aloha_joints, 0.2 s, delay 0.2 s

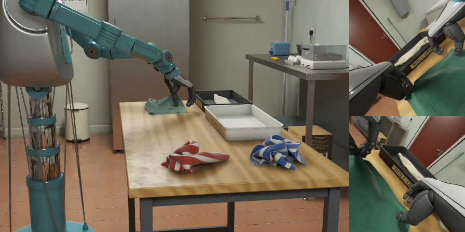R joints 65 9 -88 40 55 -37 37, 621 -97 34, -6 4 -100, 98 17 -5, 35, tips 15 21 124, 21 72 125, 4 72 125. L joints 42 5 -36 61 16 -54 25, 602 78 61, 3 -12 -99, -99 14 -4, 0, tips 16 -45 123, 21 -55 126, 4 -51 123. Torso joints 458. Base. Camera 305 -2220 437, 13 97 -21, 99 -13 -1
[0.729, 0.092, -0.633, 1.073, 0.279, -0.941, 0.441, 0.00, 0.016, -0.045, 0.123, 0.021, -0.055, 0.126, 0.004, -0.051, 0.123, 1.138, 0.152, -1.538, 0.697, 0.965, -0.649, 0.648, 0.37, 0.015, 0.021, 0.124, 0.021, 0.072, 0.125, 0.004, 0.072, 0.125, 0.458, 0.000, 0.000, 0.000]

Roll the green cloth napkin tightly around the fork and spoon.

[0.718, 0.111, -0.622, 1.128, 0.307, -0.960, 0.432, 0.00, 0.018, -0.065, 0.113, 0.020, -0.035, 0.117, 0.004, -0.047, 0.121, 1.142, 0.166, -1.529, 0.722, 0.975, -0.658, 0.648, 0.37, 0.015, 0.021, 0.124, 0.021, 0.072, 0.125, 0.004, 0.072, 0.125, 0.458, 0.000, 0.000, 0.000]
